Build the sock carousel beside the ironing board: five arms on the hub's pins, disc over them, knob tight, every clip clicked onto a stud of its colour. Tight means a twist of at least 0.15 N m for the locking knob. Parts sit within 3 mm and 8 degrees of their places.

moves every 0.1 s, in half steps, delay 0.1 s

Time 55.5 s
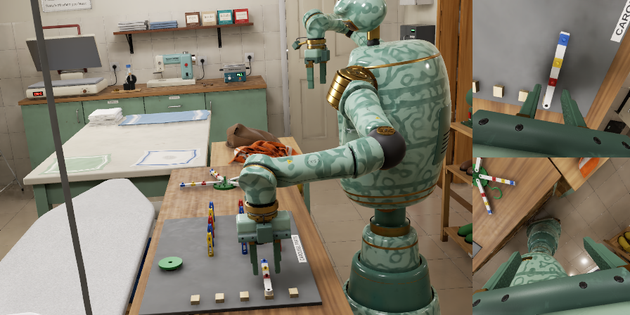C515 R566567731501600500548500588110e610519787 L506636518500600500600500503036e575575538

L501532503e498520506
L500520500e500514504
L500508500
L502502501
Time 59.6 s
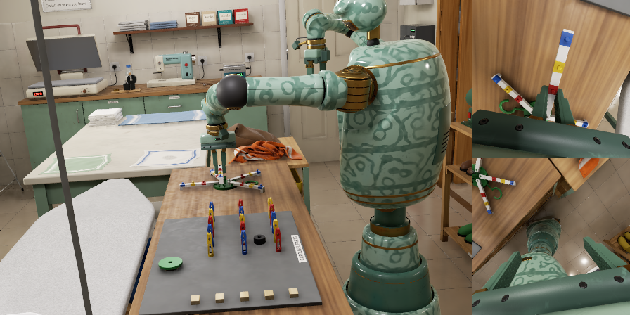C515 R566567731501600500548500588110e610519787 L477626678501600499400501507013e493551610

L489552564502538501500
L493554536501522503500
L495542516
L497524505502504501500
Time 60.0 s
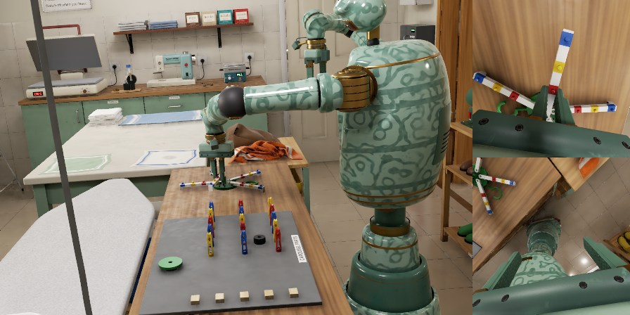C515 R566567731501600500548500588110e610519787 L476637688500600499403500526013e494559621

L499510502502502501500
hold
L501500498
hold
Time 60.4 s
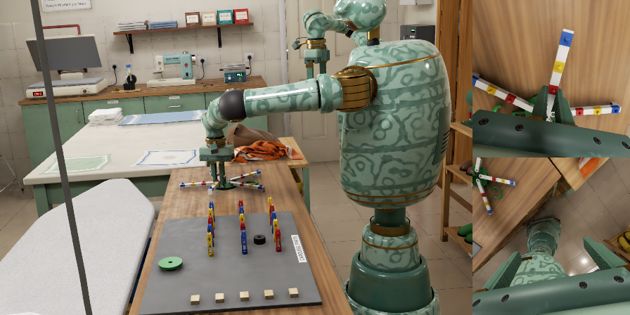C515 R566567731501600500548500588110e610519787 L476639688500600500404500527013e494560621

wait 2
L501506498
L501514498
L503516499
L502512501
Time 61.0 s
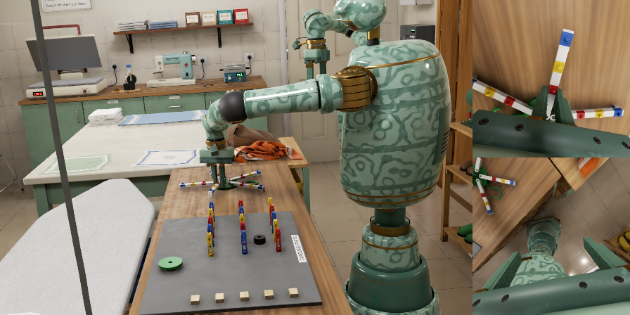C515 R566567731501600500548500588110e610519787 L476641688500600500404500527013e494562621

L500510500
L500510500
L501510498
L501508498
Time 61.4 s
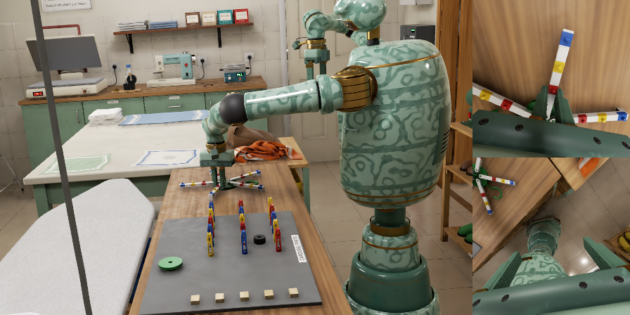C515 R566567731501600500548500588110e610519787 L476644688500600500404500527013e494563622

L500504500
L502502501
Le500494504
hold
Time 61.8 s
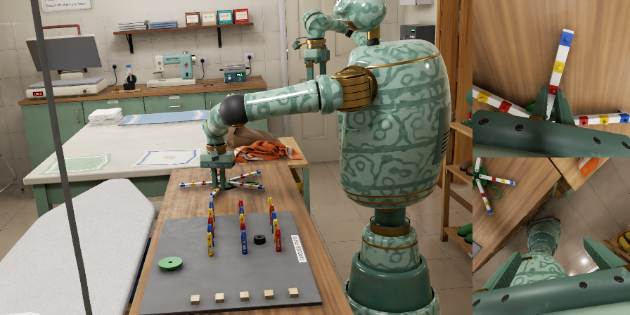C515 R566567731501600500548500588110e610519787 L476644688500600500404500527013e494563622

hold
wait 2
L501500498500500500540
L501500498500500500540
L500500500500500500540
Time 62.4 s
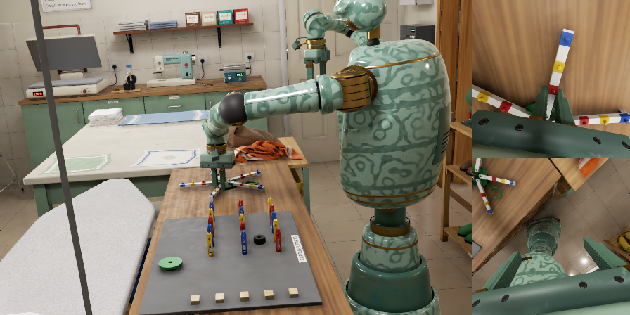C515 R566567731501600500548500588110e610519787 L476644688500600501404500527040e494563622

L500500500500500500526
hold
hold
L500492500
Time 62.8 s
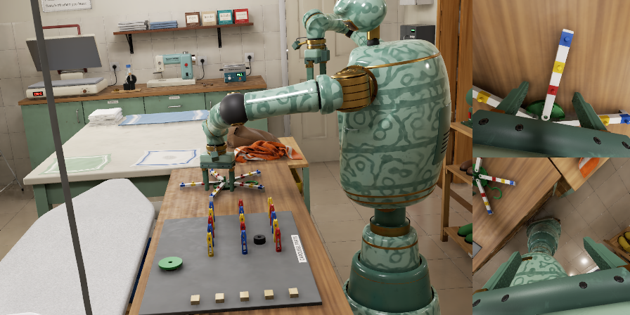C515 R566567731501600500548500588110e610519787 L476645688500600501404500527078e494563622

L500482500
L500464496
L500444488
L494434465
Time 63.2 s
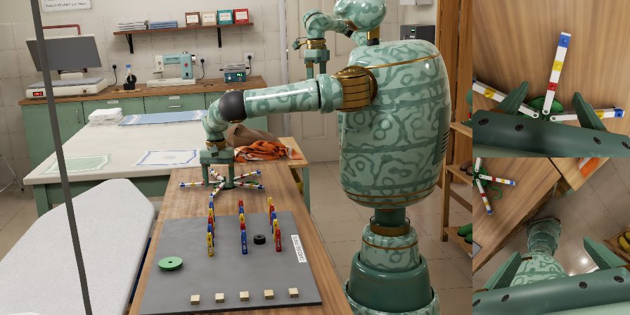C515 R566567731501600500548500588110e610519787 L476637687500600500404500527078e493559619

L487434432
L482446403
L477462385
L477480378
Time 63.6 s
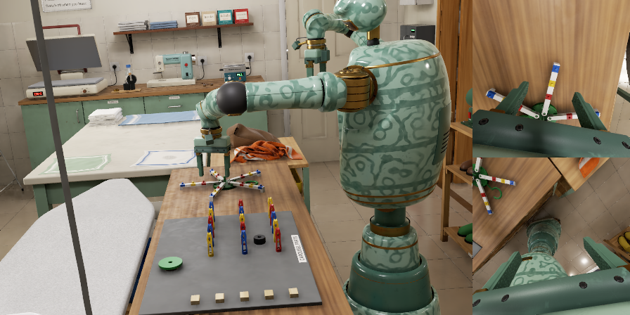C515 R566567731501600499548500588110e610519787 L472626668499600501404499527078e494552600

L476492372e525490399
L477498373e531496404
L476498372
L477500371
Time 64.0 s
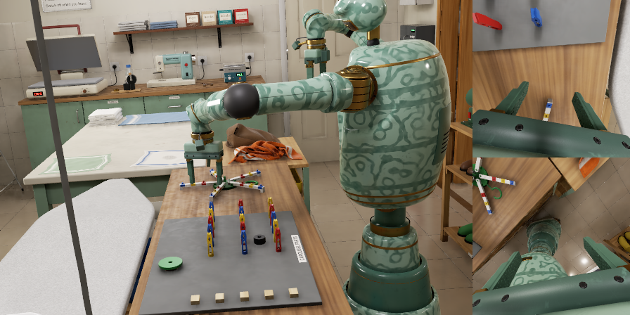C515 R566567731501600499548500588110e610519787 L467624640499600501404499527078e501552578

L477500373
L477502373
L477500373498498499500
L476500375
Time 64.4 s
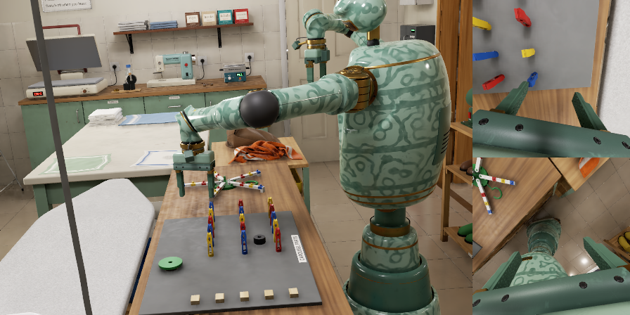C515 R566567731501600499548500588110e610519787 L461624613500600501404499526078e512554562

L476500375498500499500
L478500376
L478498376
L478500376
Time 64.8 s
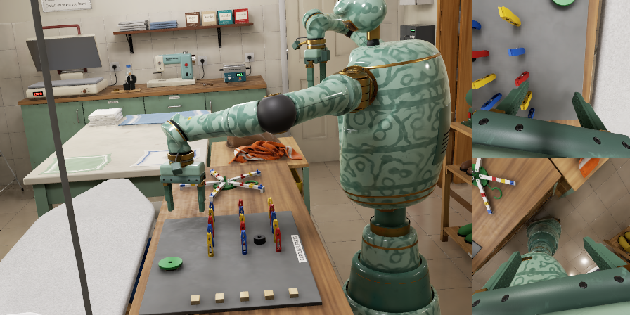C515 R566567731501600499548500588110e610519787 L456625585500600501404500526078e520555554

L478504376
L478510379
L479516389
L482522407
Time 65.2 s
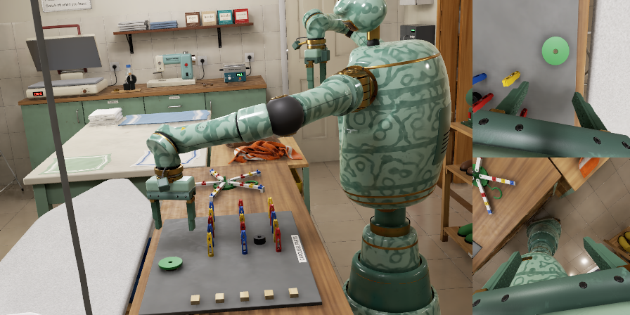C515 R566567731501600500548500588110e610519787 L451627559500600501404500526078e522556552

L485532431
L489534457e479502517
L493526481e484502514
L496514495
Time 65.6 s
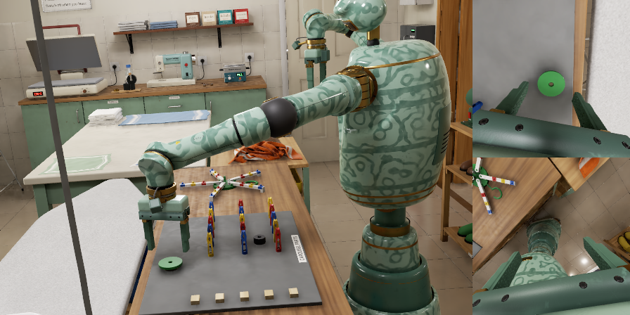C515 R566567731501600500548500588110e610519787 L449633548500600500404500526078e518557556

L500508500
L500502500500500500500
hold
hold
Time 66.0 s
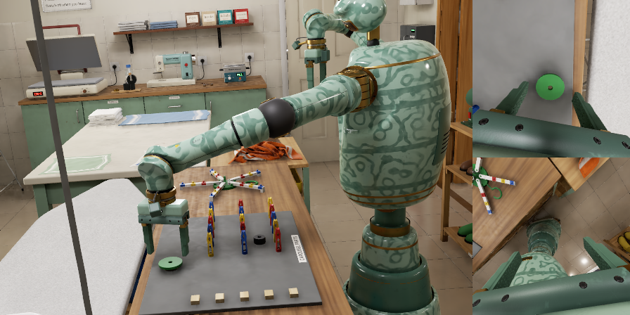C515 R566567731501600500548500588110e610519787 L449635548500600500404500526078e518558556

L501504503
L502512504
L504522505
L501528506
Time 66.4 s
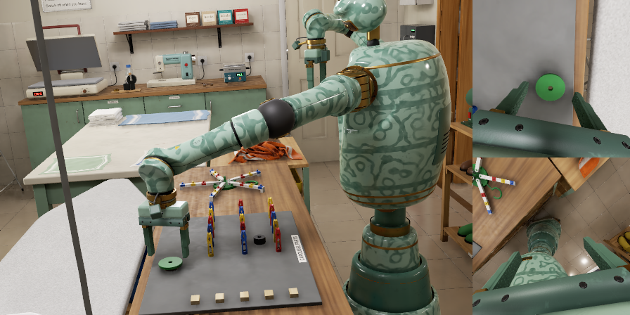C515 R566567731501600500548500588110e610519787 L449638549500600500404500526078e517559557

L501522503
L502514501
L502506501
hold
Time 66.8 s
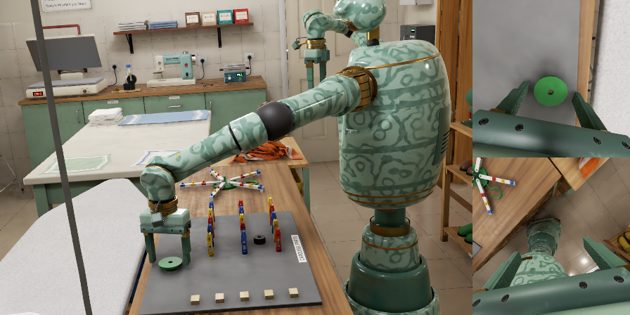C515 R566567731501600500548500588110e610519787 L449641549500600500404500526078e516560558

hold
L500498500500500500460
L500498500500500500460
L500498500500500500460
L500500500500500500490
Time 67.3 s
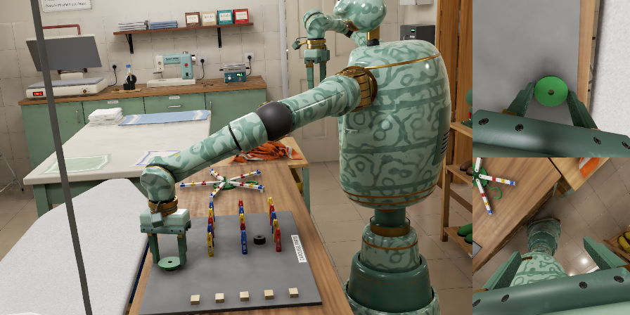C515 R566567731501600500548500588110e610519787 L449641549500600500404500526056e516560558

L500494500500500500490
L503484499500500500490
L504466505
L505448515
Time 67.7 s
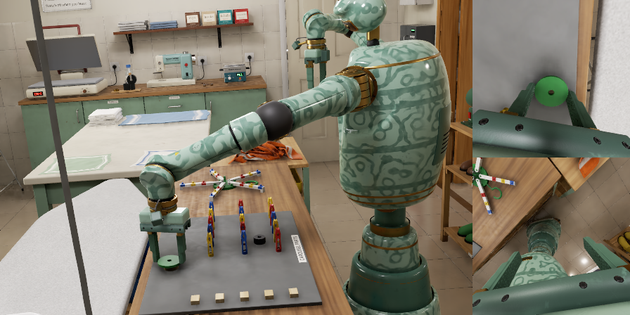C515 R566567731501600500548500588110e610519787 L449639549500600500404500526056e518559556

L509440541
L516444575
L520456601
L523470615
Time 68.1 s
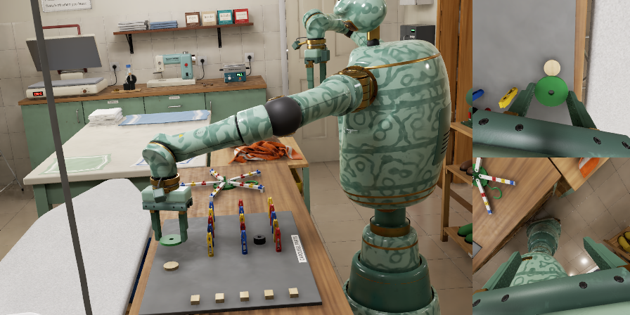C515 R566567731501600500548500588110e610519787 L451627561499600500404499526056e522556552

L525484623
L526494626
L526498626e469492525
L526500626500500500500e464492534
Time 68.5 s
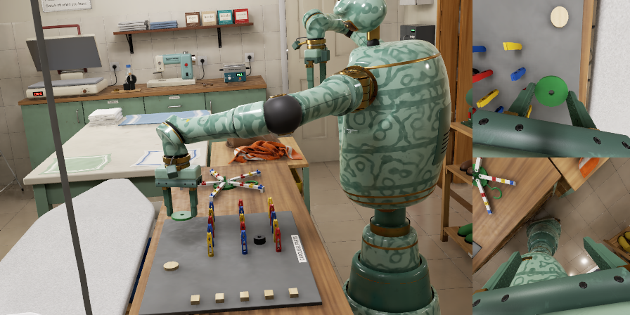C515 R566567731501600500548500588110e610519787 L457623588500600500403500526056e519555555

L524500628e460490540
L527502624
L526500626
L527500624
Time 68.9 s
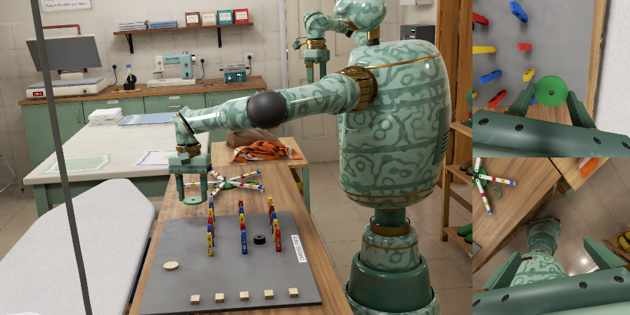C515 R566567731501600500548500588110e610519787 L462623615500600499403500526056e509553565

L527498624
L526498626
L526498626502500501500e458490587
L527498624e462490595
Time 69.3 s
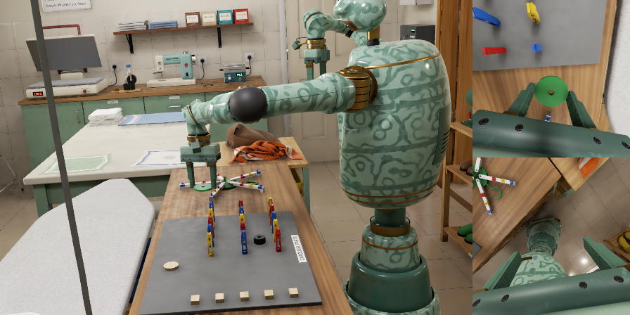C515 R566567731501600500548500588110e610519787 L468624643500600499403501526056e499552583

L526498622e469490599
L525500623
L525500623
L527502624
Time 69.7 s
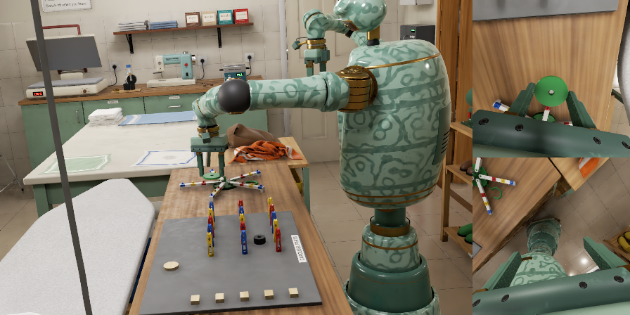C515 R566567731501600500548500588110e610519787 L473624670500600499403501526056e493550606

L525508619
L523516612
L518524593
L515532569
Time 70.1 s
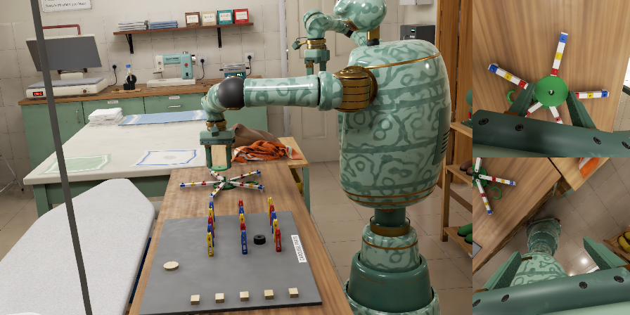C515 R566567731501600500548500588110e610519787 L479626695501600499403501526056e495554629

L509532541
L502528518
L498518503
hold
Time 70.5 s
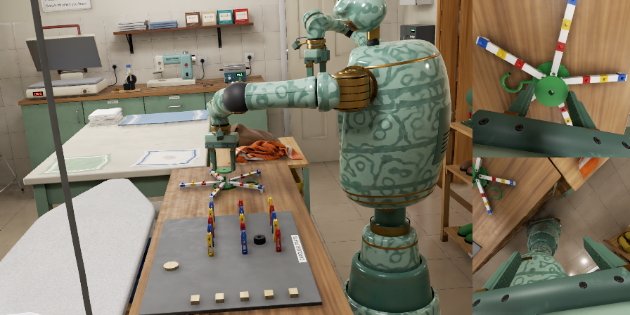C515 R566567731501600500548500588110e610519787 L480633703500600500403500526056e496558635

hold
hold
L501500498
hold
L502506497
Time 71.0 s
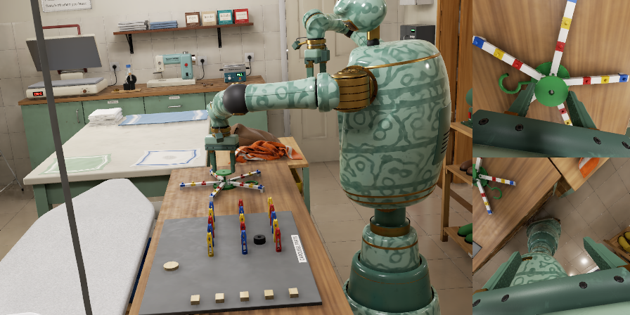C515 R566567731501600500548500588110e610519787 L480634703500600500403500526056e496559635

L502512497
L502512497
L503510499
L500512500
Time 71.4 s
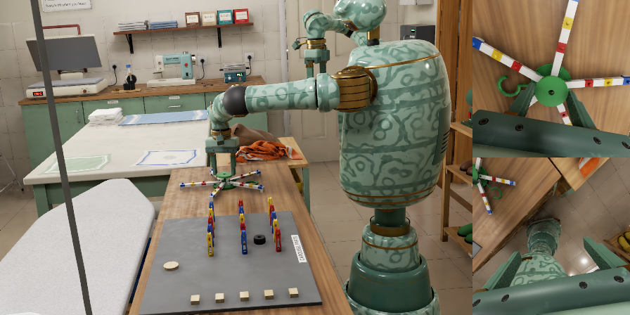C515 R566567731501600500548500588110e610519787 L480636703500600500403500526056e496560635

L500514500
L501514498
L501512498
L500510500
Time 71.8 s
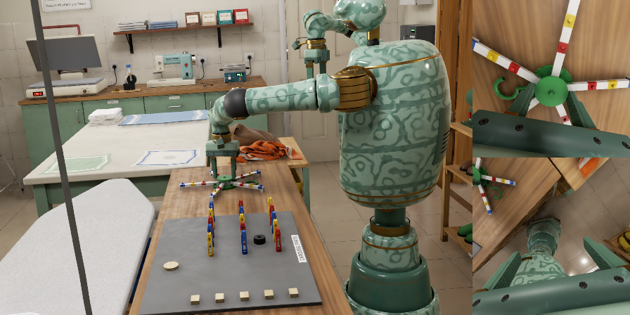C515 R566567731501600500548500588110e610519787 L480639703500600500403500526056e497562635

L500506500
hold
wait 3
L503500499
hold
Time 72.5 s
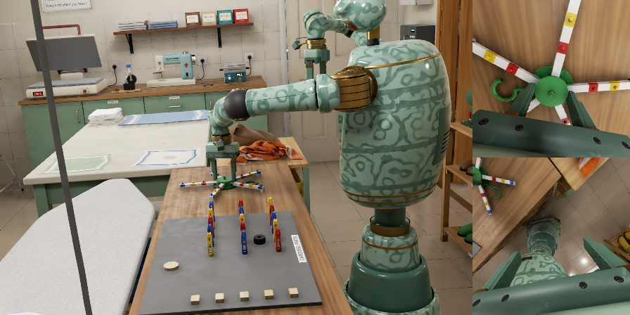C515 R566567731501600500548500588110e610519787 L480640703500600500403500526056e497563636

hold
hold
L501502498500500500513
hold
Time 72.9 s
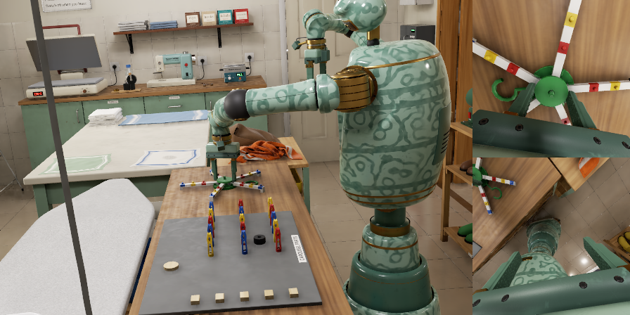C515 R566567731501600500548500588110e610519787 L481640703500600500403500526069e497563636

hold
L500498500
L500492500
L500482500
L502466494502498501500e494470491
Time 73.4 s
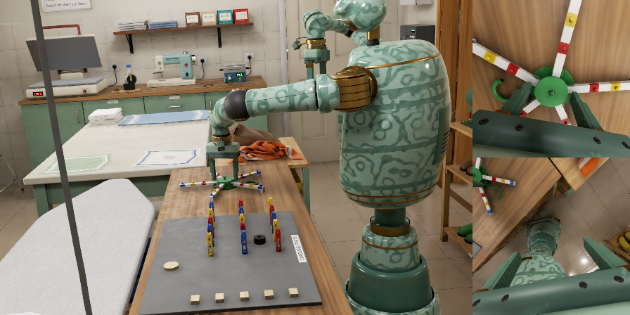C515 R566567731501600500548500588110e610519787 L480640703500600500403500526069e497562635

L503446485502494501500
L509438460500482500500
L516442424500464500500
L517456397500452500500
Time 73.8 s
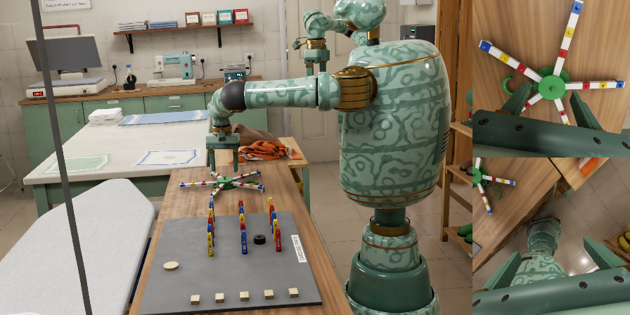C515 R566567731501600499548500588110e610519787 L482628697499600501401499516069e494551624

L519472382500444500500
L524486375499442497500
L526494371499440497500
L525498373498440499500
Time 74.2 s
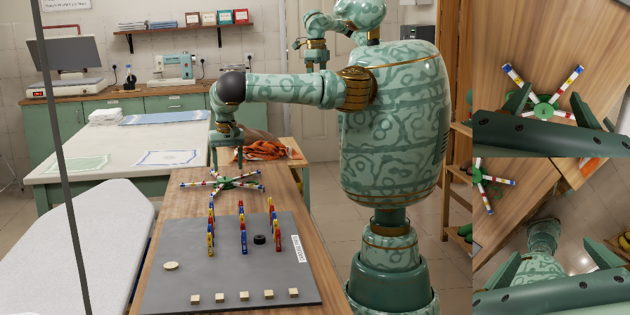C515 R566567731501600499548500588110e610519787 L486623671499600501403499475069e495545598

L525500373498440499500
L525500373499440497500
L525502373499440497500
L525502373498442499500
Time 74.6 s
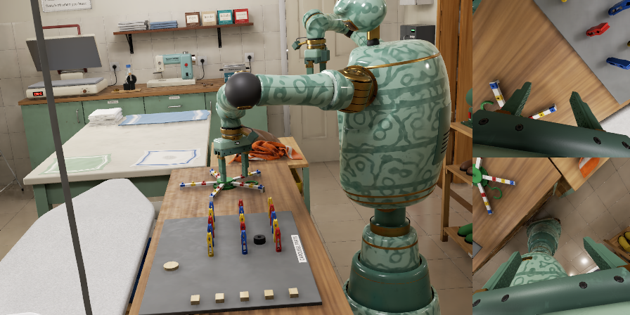C515 R566567731501600499548500588110e610519787 L491623644499600501424500435069e506546571

L523502372498442499500
L523500372498440499500
L525502373497440498500
L526504371497440498500
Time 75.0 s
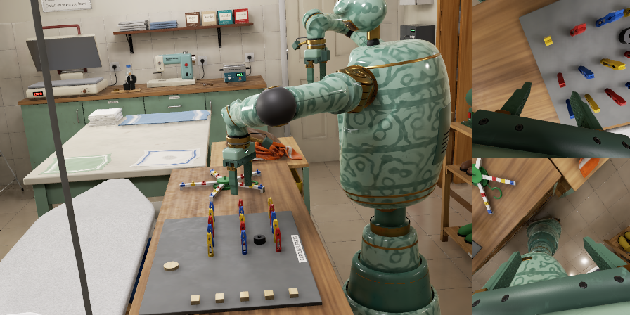C515 R566567731501600499548500588110e610519787 L496623616499600501460501408069e528556548

L525508373498440499500
L525518376498442499500
L525526385497448498500
L519536405497456498500e584528485
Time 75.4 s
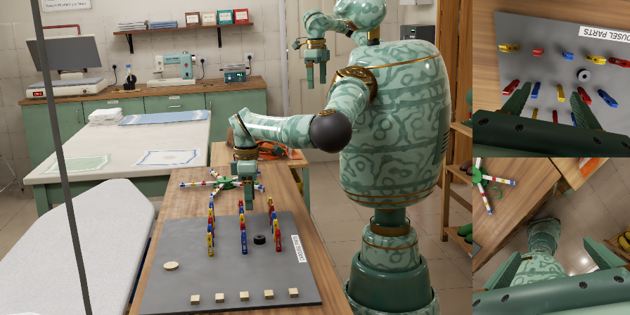C515 R566567731501600499548500588110e610519787 L502625590500600502502502400069e555566537

L513544432497468501500
L507542459497482501500
L506532480
L502520494498498499500
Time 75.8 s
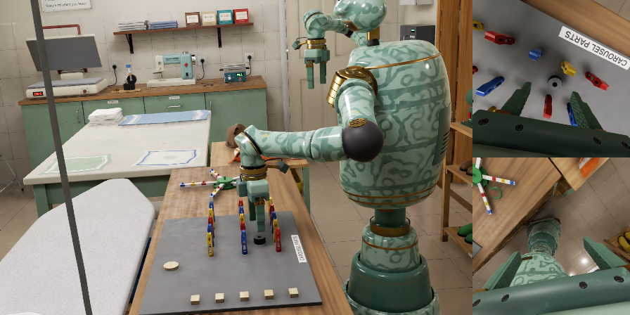C515 R566567731501600500548500588110e610519787 L504634578500600501522501403069e564570537

hold
hold
hold
L504512498500500500481e507508500
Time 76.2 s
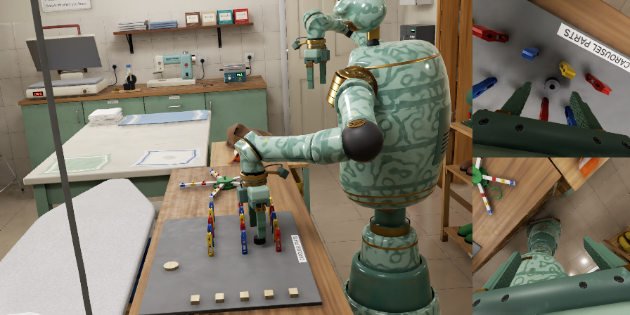C515 R566567731501600500548500588110e610519787 L504636577500600500523500403069e563569537

L507524497e509512501
L506528499e502506501
L503526499e498498499
L500514500499500502500e498496499
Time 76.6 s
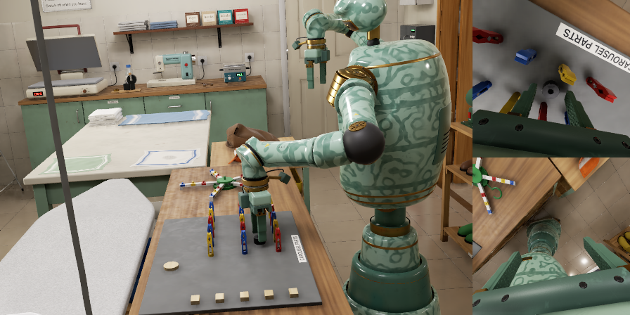C515 R566567731501600500548500588110e610519787 L505641577500600500523500403050e563571537

hold
hold
hold
hold
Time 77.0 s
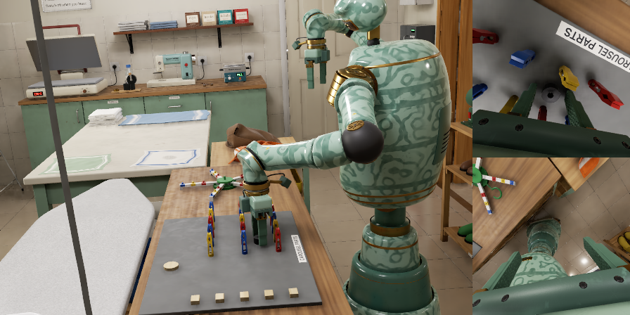C515 R566567731501600500548500588110e610519787 L505642577500600500523500403050e563570537

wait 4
R494506498501498503460 L499500502500500500460
R484516495504496505460 L499498502500500500460
R470534488506490509460 L500490500500500500467
R457548482506486513460 L501478498
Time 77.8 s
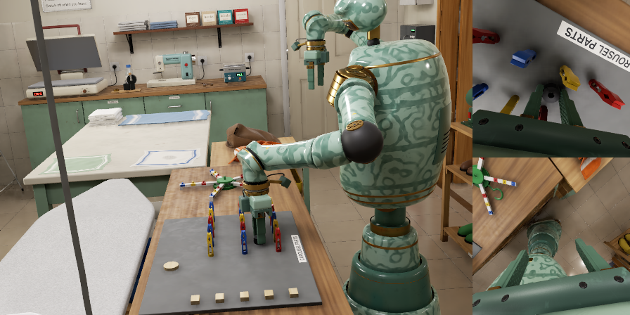C515 R563570730498600502546500589070e606520786 L505642577500600500523500403029e563570537

R441566476507482519460 L500458500
R428578472508476524487 L498440506e502488497
R420586469509474527500 L494428532500496500500e479480499
R417588466508474529500 L487428561500492500500e447474504
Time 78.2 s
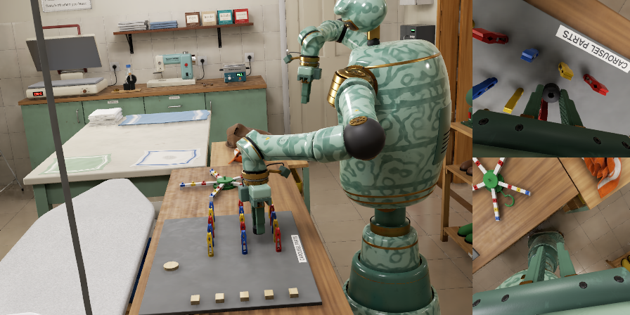C515 R550585724483598506532500595021e593525783 L504631578499600500523500403028e562567536

R417588466506474528500 L480446590500488500500
R419586467503474528500 L477466609501486498500
R422584469503476528500 L478480619501486498500
R427580469503478525500 L477488621502486501500
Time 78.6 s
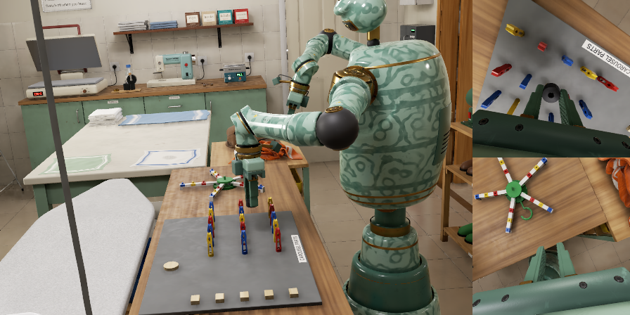C515 R532605717463593505514500599021e579536777 L500621598500600499532499405028e540559542

R430578472500480522500 L476494622502486501500
R434576476500482519500 L477498621502486501500e386466584
R440572483499486516500 L478498622503486502500e399464594
R446568484499490513500 L477496621503486502500
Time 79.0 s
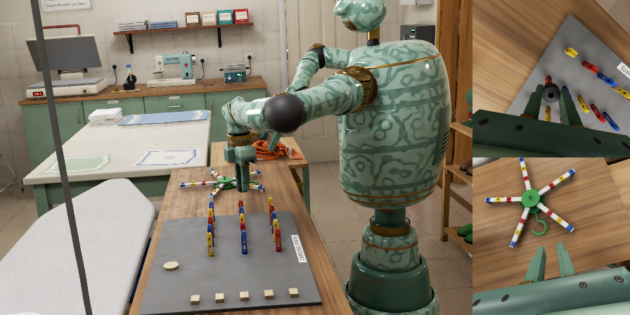C515 R517622711450587500500500600021e571550772 L495620624501600499542499409028e514551559

R454562490499494509500 L477498621502486501500
R463552495 L478498619502486501500
R474538500 L478498619503486502500
R486522500501500503500 L478498622503486502500
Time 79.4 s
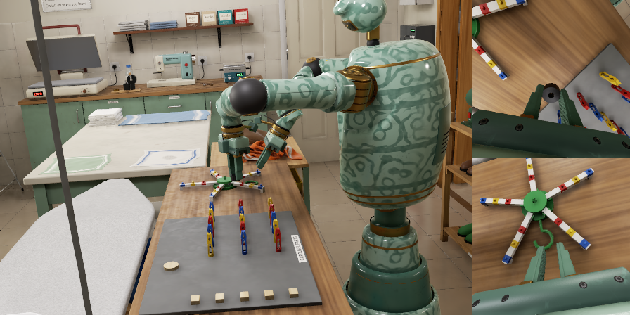C515 R508635709446584498496500600021e568559768 L490620650501600499551499414028e499546584

R494508501 L477498621502486501500
L477498621501486503500
R500500500 L477504621501486503500
L478510619503486502500
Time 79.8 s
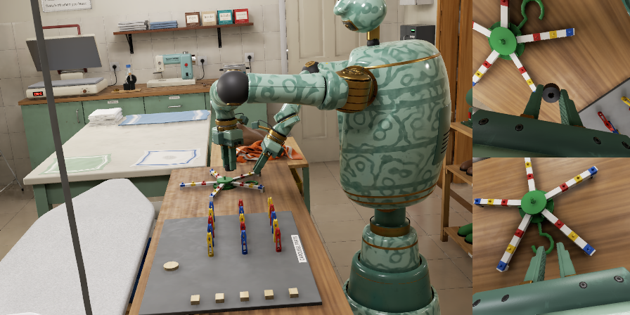C515 R506637709446584498496500600021e567560768 L485621677501600499560499420028e493546611

L478520607503486502500
L482528593503488502500
L486536570503492502500
L490540546501494503500
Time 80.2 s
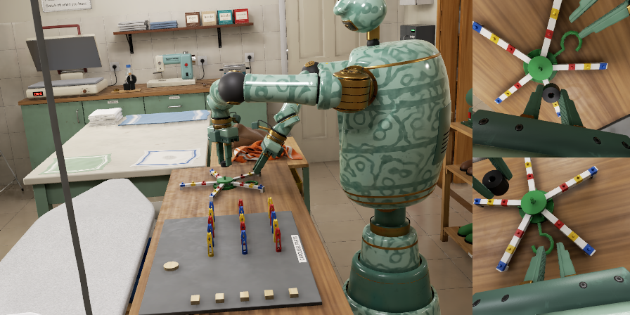C515 R506637709446584498496500600021e567560768 L481626699501600500567499426028e495551632

L493534522
L496524507
L497512498
hold
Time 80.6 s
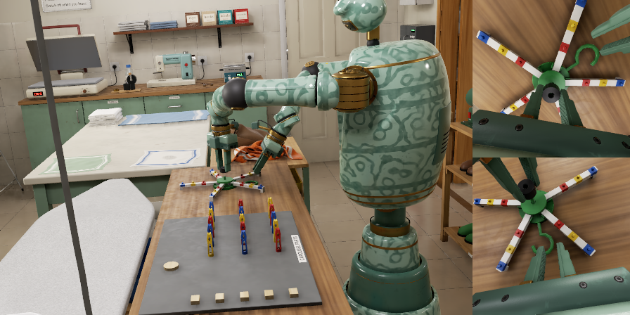C515 R506637709446584498496500600021e567560768 L480633703500600500569500427028e496555636

hold
hold
R494508501 L502506501
R487518501500502500500 L502512501
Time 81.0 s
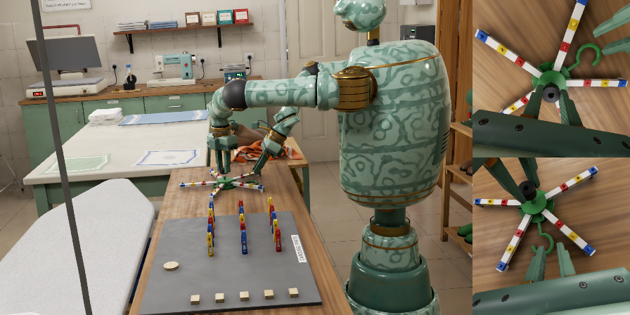C515 R506638709446584498496500600021e567561767 L480633703500600500569500427028e496556636

R480524501 L502514501
R478528500500502500500 L503512499
R484526499 L503510499
R488518500 L501508498
